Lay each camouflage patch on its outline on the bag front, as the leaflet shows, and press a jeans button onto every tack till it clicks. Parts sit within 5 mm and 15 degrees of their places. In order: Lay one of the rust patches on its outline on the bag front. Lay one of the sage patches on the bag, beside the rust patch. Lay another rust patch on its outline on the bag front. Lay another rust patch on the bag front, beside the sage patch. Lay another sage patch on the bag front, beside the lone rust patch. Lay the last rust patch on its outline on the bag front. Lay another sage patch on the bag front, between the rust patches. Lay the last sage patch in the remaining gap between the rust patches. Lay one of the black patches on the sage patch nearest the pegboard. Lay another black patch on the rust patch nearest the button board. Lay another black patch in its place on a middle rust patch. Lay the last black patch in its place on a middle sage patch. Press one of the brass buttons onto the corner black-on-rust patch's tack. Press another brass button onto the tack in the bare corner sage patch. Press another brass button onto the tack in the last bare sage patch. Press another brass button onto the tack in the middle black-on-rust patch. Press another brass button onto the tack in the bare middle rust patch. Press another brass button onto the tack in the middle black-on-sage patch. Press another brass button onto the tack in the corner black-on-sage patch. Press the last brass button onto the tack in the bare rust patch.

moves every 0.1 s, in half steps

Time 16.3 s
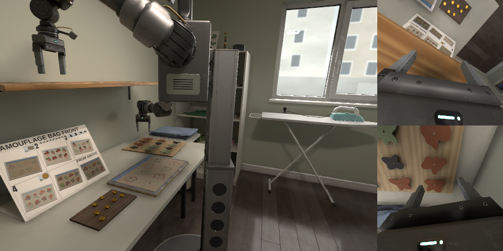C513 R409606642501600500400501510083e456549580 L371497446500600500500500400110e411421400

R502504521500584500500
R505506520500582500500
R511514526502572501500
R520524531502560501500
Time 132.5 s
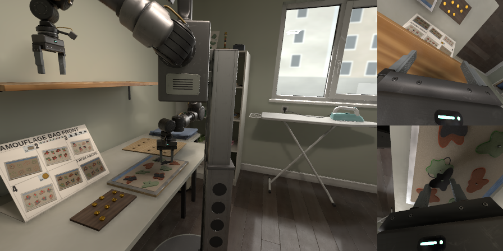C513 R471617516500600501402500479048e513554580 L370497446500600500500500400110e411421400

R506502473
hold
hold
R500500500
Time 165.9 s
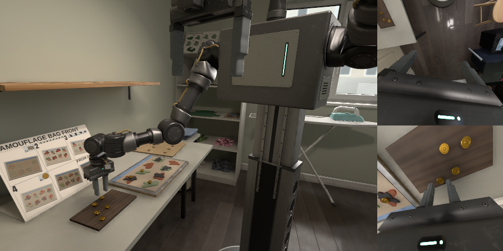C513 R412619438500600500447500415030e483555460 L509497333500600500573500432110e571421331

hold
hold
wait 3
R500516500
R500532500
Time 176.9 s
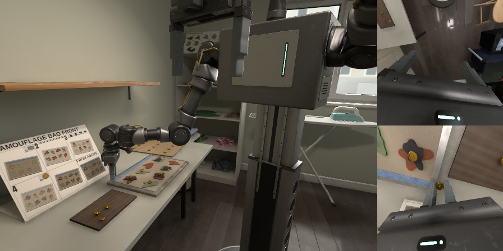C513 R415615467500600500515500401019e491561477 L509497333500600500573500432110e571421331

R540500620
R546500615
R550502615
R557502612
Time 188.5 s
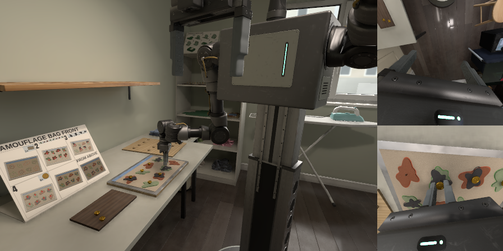C513 R471617511500600500494500400019e541565499 L509497333500600500573500432110e571421331

R498512499
R496522499
R498528499
R500524500502500499500
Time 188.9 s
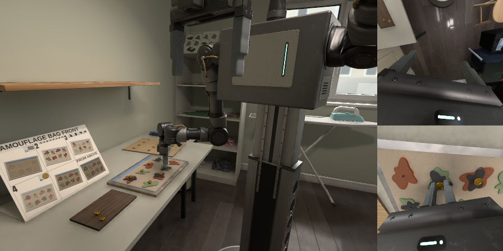C513 R470621511500600499494499400019e539566494 L509497333500600500573500432110e571421331

R500522500
R499520502
R500516500
R498514501
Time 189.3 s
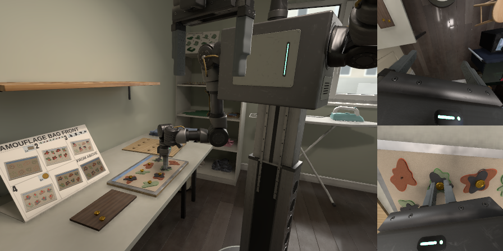C513 R470623511500600500494500400019e538566492 L510497333500600500573500432110e571421331

R498504501
R498494499
R498490499
hold
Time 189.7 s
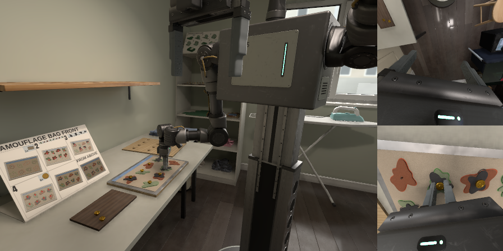C513 R470623511501600500494500400019e539566493 L508497333500600500573500431110e571421331

hold
hold
hold
R498490499499500502511
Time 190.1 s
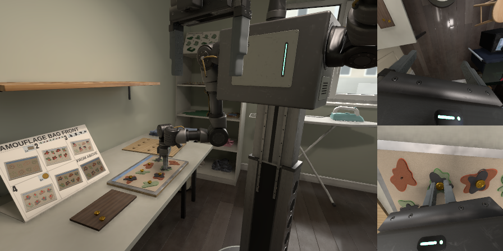C513 R470623511501600500494500400019e539566493 L508497333500600500573500432110e571421331

hold
hold
hold
hold
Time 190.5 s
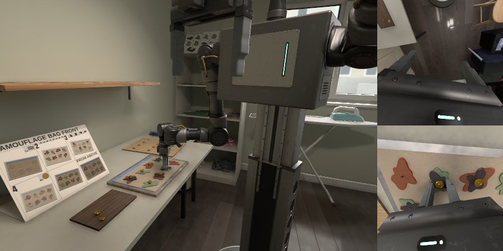C513 R470621510500600500494500400030e539566494 L509497333500600500573500432110e571421331

hold
R499494502
R500478500
R495470488500494500500
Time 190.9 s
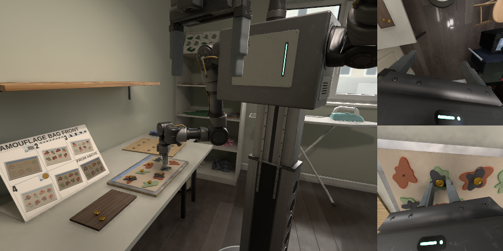C513 R470619511500600500494500400030e540566496 L509497333500600500573500432110e571421331

R485472466500486500500
R469482441500474500500
R455490420500466500500
R446496405498460499500e448506506
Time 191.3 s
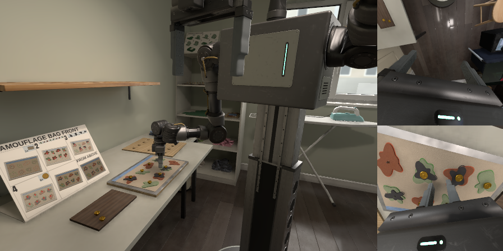C513 R464616498500600501512501401030e537565502 L509497333500600500573500432110e571421331

R444500400498458499500
R446500401498458499500
R446500399500458500500
R444498398499458502500
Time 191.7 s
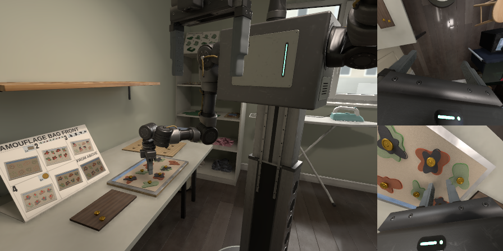C513 R453616479501600501540501408030e525567500 L509497333500600500573500432110e571421331

R443498396498458501500
R441498393498464501500
R442500391500474500500
R440500391500486500500
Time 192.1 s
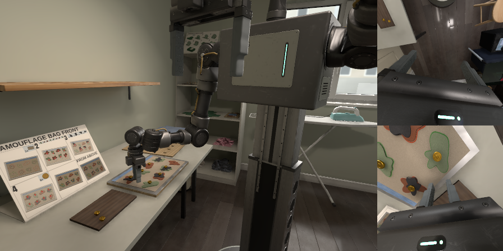C513 R442616458500600501559500419030e512567489 L509497333500600500573500432110e571421331

R440498391
R440498391
R440498391
R441500393
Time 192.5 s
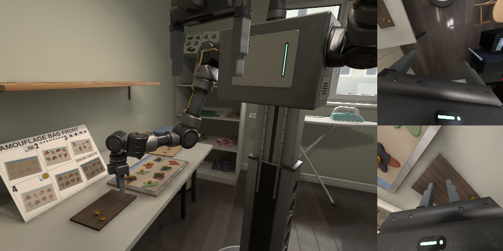C513 R430616437501600501559500420030e498564474 L509497333500600500573500432110e571421331

R441502393
R446504399
R452508409
R462510431e462456424
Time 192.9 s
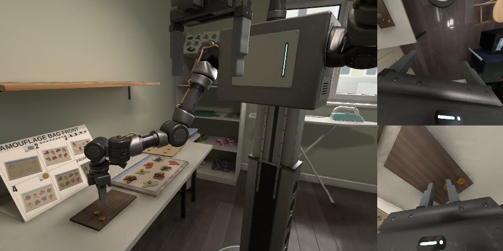C513 R420617419501600501559500420030e487556455 L509497333500600500573500432110e571421331

R475510451
R486506475
R495502490
hold
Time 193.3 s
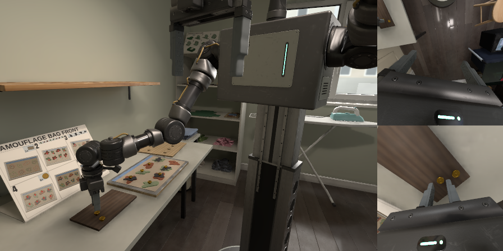C513 R417618414500600500559500420030e483551448 L509497333500600500573500432110e571421331

hold
hold
hold
R502516499500498500500
R502532499
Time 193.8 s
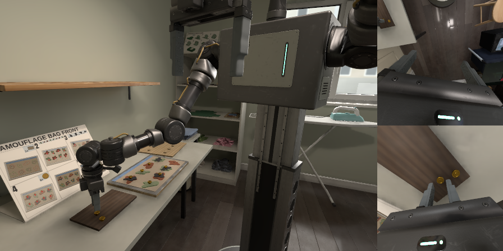C513 R417619414500600500560500420030e483551447 L509497333500600500573500432110e571421331

R501538498
R500534500
R499520502
R500508500
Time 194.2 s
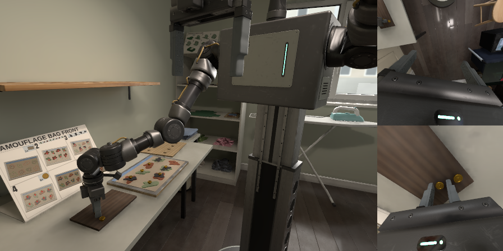C513 R418626413501600500560500420030e482550446 L509497333500600500573500432110e571421331

hold
R500500500500500500470
hold
hold
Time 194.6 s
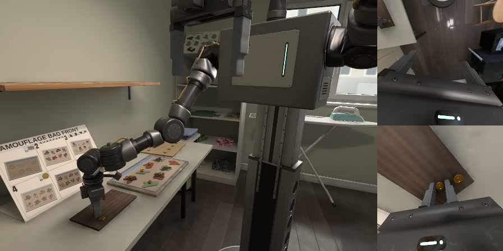C513 R417626413500600500560500420019e482549445 L509497333500600500573500432110e571421331

hold
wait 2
R500496500
R500484500
R501470504
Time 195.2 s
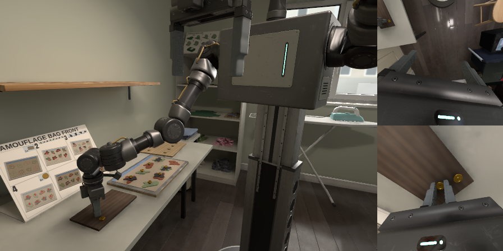C513 R417625413500600500560500420019e482550446 L509497333500600500573500432110e571421331

R504454522
R512446543
R524458576500500500500
R532482599
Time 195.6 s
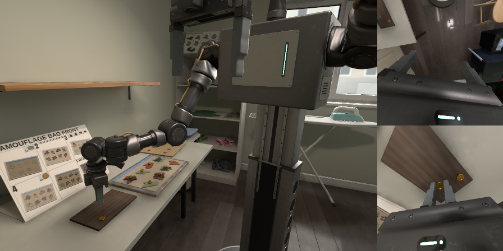C513 R419616421500600500560500420019e486555455 L509497333500600500573500432110e571421331

R535498614
R535500616
R535500616
R535502616
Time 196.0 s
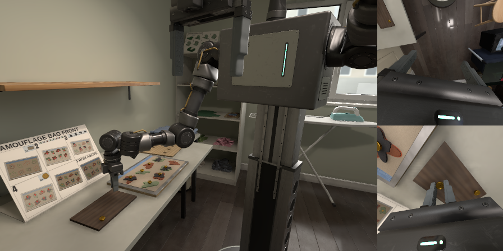C513 R426615443500600500560500420019e495562472 L509497333500600500573500432110e571421331

R535502616
R535502616
R535500616
R535500614
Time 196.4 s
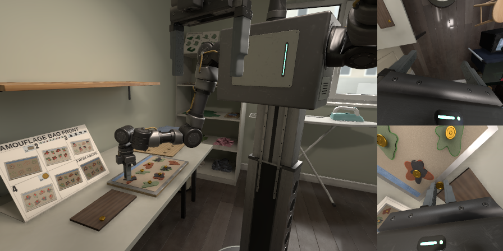C513 R433615465500600500560500420019e505566485 L509497333500600500573500432110e571421331

R535500614e543506546
R535500614
R534500614
R535502614
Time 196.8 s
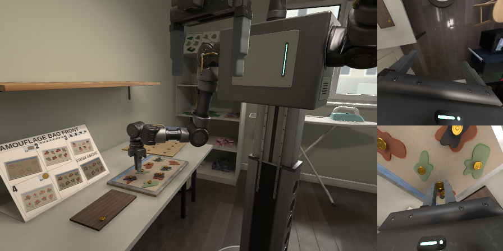C513 R439615488500600500560500420019e514567492 L509497333500600500573500432110e571421331

R535502616
R535500616
R534500614
R534500614
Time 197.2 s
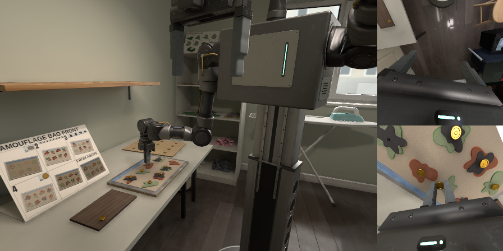C513 R446615510500600500560500420019e519567494 L509497333500600500573500432110e571421331

R534502614
R534504612
R531506601
R525506584
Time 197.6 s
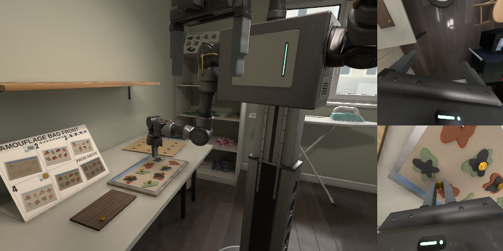C513 R452616532500600500560500420019e518567495 L509497333500600500573500432110e571421331

R516506559
R510504538
R505502518
hold
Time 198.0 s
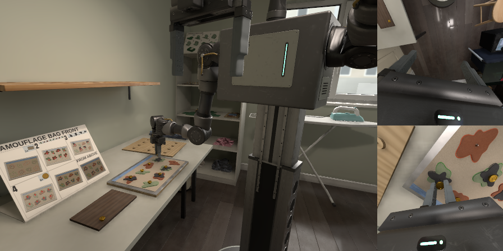C513 R455617541500600500560500420019e516566497 L509497333500600500573500432110e571421331

R500500500
hold
hold
R498512499
R498524499
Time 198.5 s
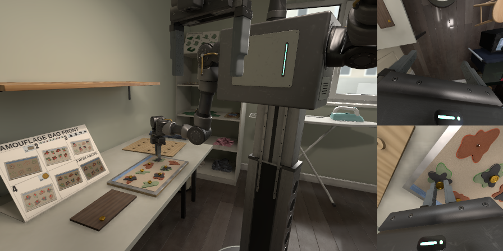C513 R455618541500600500560500420019e516566496 L509497333500600500573500432110e571421331

R499528498
R501524498
R500522500
R500522500
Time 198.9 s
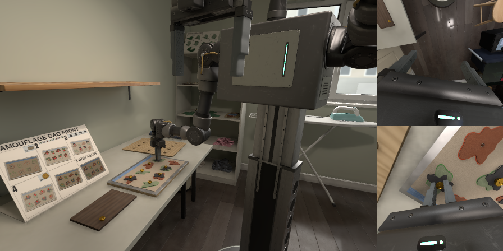C513 R455622541500600500560500420019e515567494 L509497333500600500573500431110e571421331

R500518500
R498514499
R498502499
R498492499
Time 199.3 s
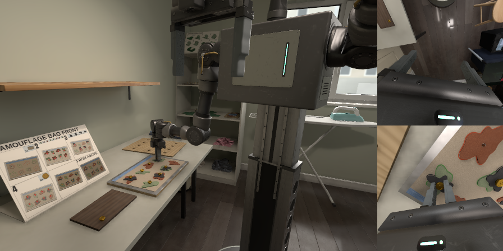C513 R455623540500600500560500420019e514567494 L509497333500600500573500431110e571421331

R498490499
hold
hold
R498490499499500502511
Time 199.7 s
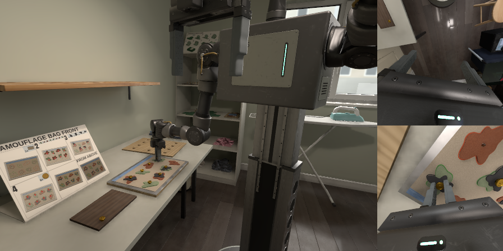C513 R455623540500600500560500420019e515567494 L509497333500600500573500432110e571421331

hold
hold
R500492500
R502496501
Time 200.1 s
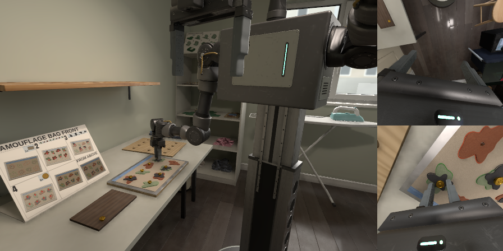C513 R454621540500600500560500420030e515567494 L509497333500600500573500432110e571421331

R502486501
R500474494
R494470465
R486476433e522500509
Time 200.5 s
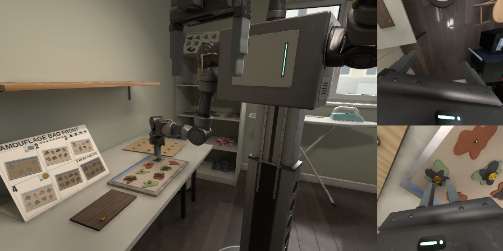C513 R454617536500600500560500420030e517567495 L509497333500600500573500432110e571421331

R480486405e524502503
R476494391e520502495
R474500382e514502489
R474500380e505500489
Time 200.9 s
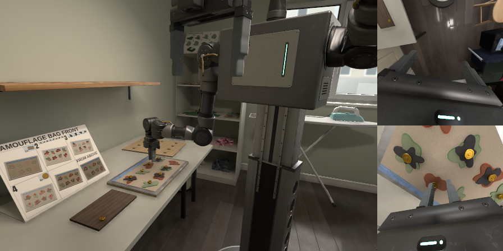C513 R449616515500600500560500420030e521567495 L509497333500600500573500432110e571421331

R474500380e498500491
R474500382e490502491
R474500382e480502490
R474500382e473500486
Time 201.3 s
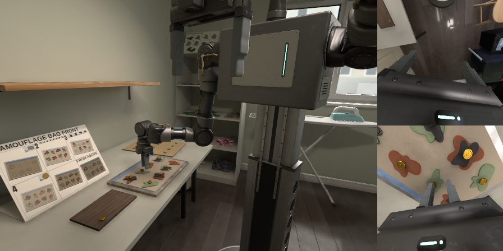C513 R444616492500600500560500420030e519567494 L509497333500600500573500432110e571421331

R473498380e466498480
R472498381
R472498381
R473500384
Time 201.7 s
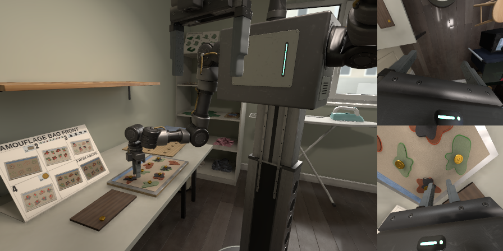C513 R439616469500600500560500420030e512567490 L509497333500600500573500432110e571421331

R474500382
R472498381
R472498381
R474498382
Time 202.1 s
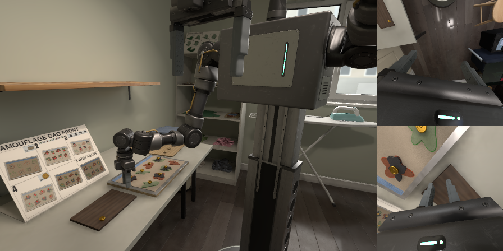C513 R434616447500600500560500420030e503565480 L509497333500600500573500432110e571421331

R474500380
R474498380
R474500382
R476504383
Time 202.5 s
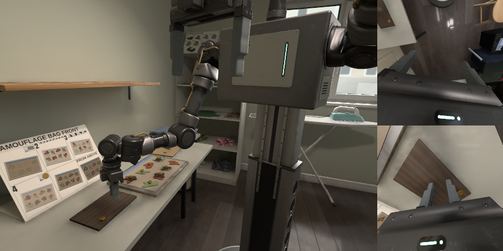C513 R429616423500600500560500420030e494561464 L509497333500600500573500432110e571421331

R478508396
R482510411
R487510438
R491506460
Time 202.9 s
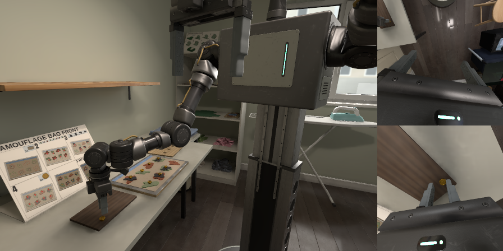C513 R426618408500600500560500420030e489554449 L509497333500600500573500432110e571421331

R497502482
R500500494
hold
R500500500
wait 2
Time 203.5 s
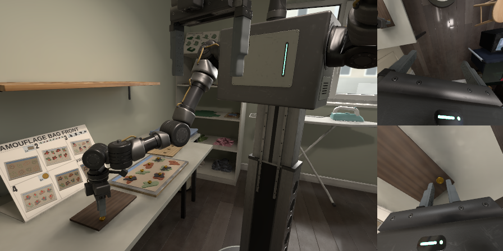C513 R426618406500600500560500420030e488553447 L509497333500600500573500432110e571421331

R500516500
R500532500
R500540500
R500534500500500500500
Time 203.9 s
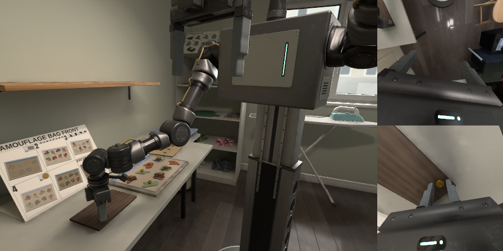C513 R426624406500600500560500420030e488552445 L509497333500600500573500432110e571421331

R500520500
hold
hold
R502500501500500500470
hold
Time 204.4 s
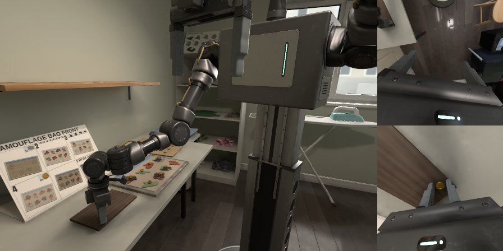C513 R426626406500600500560500420029e488552444 L509497333500600500573500432110e571421331

hold
hold
R500496500
R500484500
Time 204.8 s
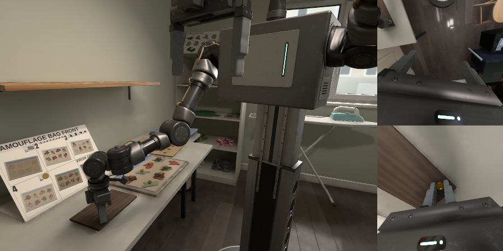C513 R426626406500600500560500420019e488552444 L509497333500600500573500432110e571421331

R501470504
R508452523
R518444545
R533458574
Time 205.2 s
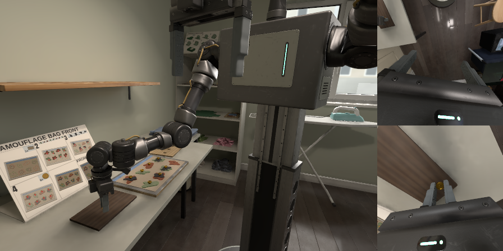C513 R428616411499600500560500420019e490555451 L509497333500600500573500432110e571421331

R545482596
R551498613
R550502615
R550502615e548526599
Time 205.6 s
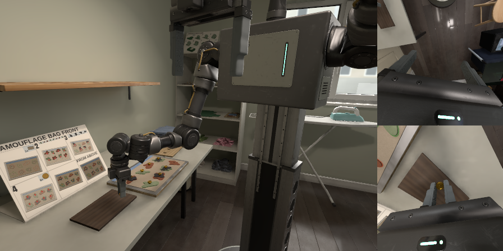C513 R437615432500600499560500420019e499563470 L509497333500600500573500432110e571421331

R550500615e540518597
R550500615
R550502615
R550502615502506499500
